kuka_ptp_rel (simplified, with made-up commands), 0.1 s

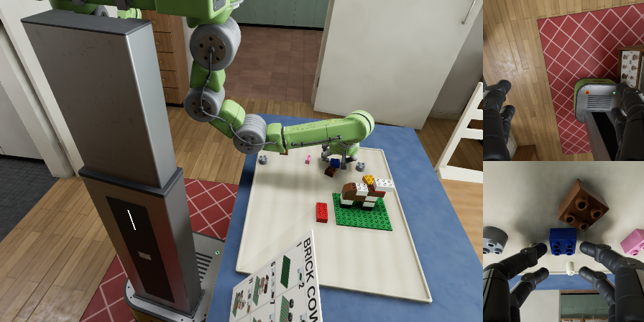R joints 79 -14 53 69 165 131 -37, 284 -566 903, 52 8 -85, -16 99 0, 40, tips 18 -28 147, 18 28 147, -18 28 147, -18 -28 147. L joints 22 -10 89 33 121 146 -170, 490 358 996, 0 0 -100, 0 -100 0, 126, tips 18 74 147, 18 -74 147, -18 -74 147, -18 74 147. Torso joints 738. Base. Camera -614 -493 1580, 72 23 -65, 32 -95 1

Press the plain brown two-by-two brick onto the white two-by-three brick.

R: PTP_REL {A1 0.01, A2 -0.07, A3 -0.21, A4 0.04, A5 0.19, A6 -0.34, A7 0.08}
R: GRIP(31.5)
R: SET_thumb({thumb_x 0.0, thumb_y 1.9, thumb_z 0.0})
R: SET_index({index_x 0.0, index_y -1.7, index_z 0.0})
R: SET_middle({middle_x 0.0, middle_y -1.7, middle_z 0.0})
R: SET_ring({ring_x 0.0, ring_y 1.8, ring_z 0.0})
